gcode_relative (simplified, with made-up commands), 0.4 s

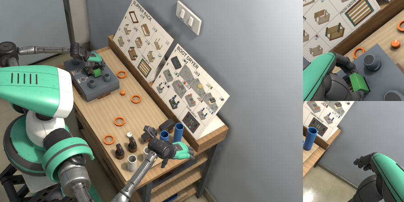R 431 -412 1105, 0 0 -100, 100 0 0, 96, tips 15 -12 123, 21 106 124, 4 106 125, -13 107 122, -28 104 102. L 473 380 886, 0 0 -100, -100 0 0, 35, tips 15 -21 124, 23 -71 125, 6 -71 126, -10 -43 56, -22 -42 51. Base. Camera -104 -943 2378, 38 51 -77, 84 -54 5

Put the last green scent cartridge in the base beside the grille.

T2 G91 G1 X0.6 Y-0.2 Z-7.8 A0.4 B-0.3 C-0.5 S20.3
